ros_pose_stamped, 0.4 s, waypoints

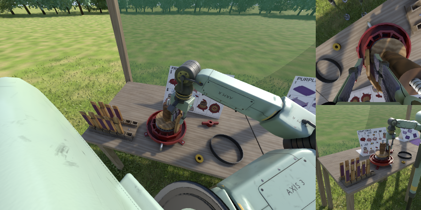R 541 178 938, 0 0 -100, 10 100 0, 28. Base. Camera 220 51 1352, 56 45 -69, 62 -78 0
pose: {position: {x: 0.5406, y: 0.1776, z: 0.9383}, orientation: {x: 0.048, y: 0.999, z: -0.001, w: 0.002}}
gripper: {position: 0.0281}
base: {forward: 0.0000, left: 0.0000, turn_left: 0.000}

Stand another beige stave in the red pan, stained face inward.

pose: {position: {x: 0.4132, y: 0.2452, z: 0.9668}, orientation: {x: 0.231, y: 0.973, z: 0.000, w: 0.000}}
